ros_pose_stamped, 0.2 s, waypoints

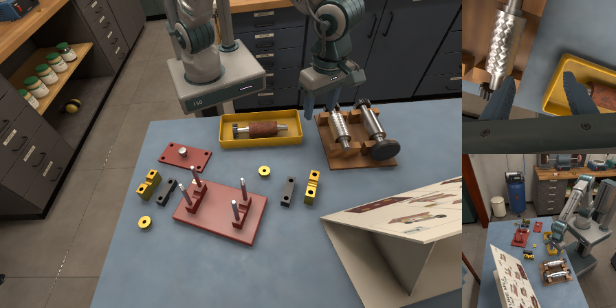R 548 197 102, 1 -1 -100, 8 -100 1, 56. Camera 947 -120 548, -62 11 -77, 32 94 -12
pose: {position: {x: 0.5478, y: 0.1967, z: 0.1025}, orientation: {x: 0.999, y: 0.042, z: 0.004, w: 0.005}}
gripper: {position: 0.0559}

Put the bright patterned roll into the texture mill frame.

pose: {position: {x: 0.5681, y: 0.2295, z: 0.1089}, orientation: {x: 0.994, y: -0.105, z: 0.004, w: 0.002}}
